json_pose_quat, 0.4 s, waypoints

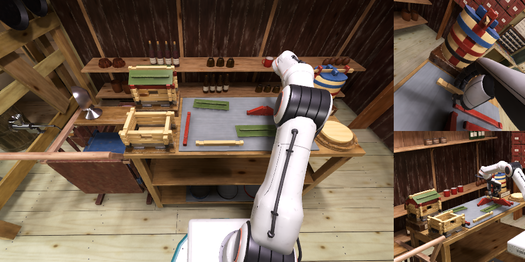R 724 -363 50, 0 0 -100, 1 -100 0, 25, tips 21 44 176, 34 91 178, 9 90 178, -14 57 93, -30 55 85. Base. Camera 21 155 634, 67 -1 -74, -1 -100 0
{"arm": {"position": [0.724, -0.363, 0.050], "rotation": [0.001, 1.000, 0.004, 0.001], "gripper": 0.025, "thumb": [0.021, 0.044, 0.176], "index": [0.034, 0.091, 0.178], "middle": [0.009, 0.090, 0.178], "ring": [-0.014, 0.057, 0.093], "little": [-0.030, 0.055, 0.085]}, "base": [0.000, 0.000, 0.000]}

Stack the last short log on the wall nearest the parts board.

{"arm": {"position": [0.724, -0.368, 0.039], "gripper": 0.009, "thumb": [0.022, 0.051, 0.175], "index": [0.033, 0.086, 0.177], "middle": [0.009, 0.085, 0.176], "ring": [-0.014, 0.057, 0.092], "little": [-0.029, 0.056, 0.082]}}
